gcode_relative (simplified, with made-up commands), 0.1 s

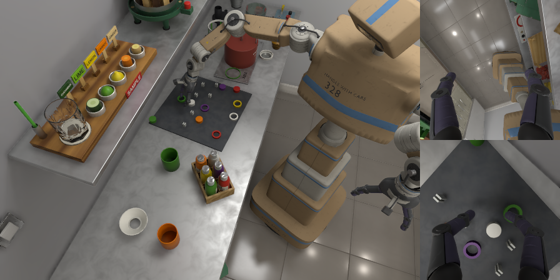R 338 -694 69, 30 -16 -94, -49 -87 0, 56, tips 0 -36 146, 0 36 146. L 454 279 443, 0 0 -100, 0 -100 0, 126, tips 0 75 146, 0 -74 147. Base. Camera 1007 155 1260, -40 -39 -83, -69 73 -1

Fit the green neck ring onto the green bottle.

T1 G91 G1 X-8.8 Y-14.1 Z-4.8 A0.0 B-0.1 C-1.0 S55.4
